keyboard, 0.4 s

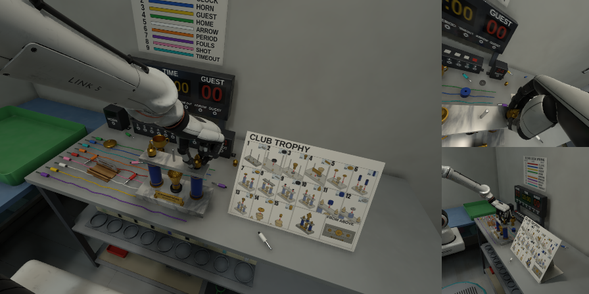R -39 431 470, -1 100 0, 73 1 68, 18, tips 21 47 176, 34 88 178, 9 86 178, -14 61 80, -32 59 72. Base. Camera 634, 5 62 78, 100 -8 0

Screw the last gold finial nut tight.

> r1 w1 e27 x15
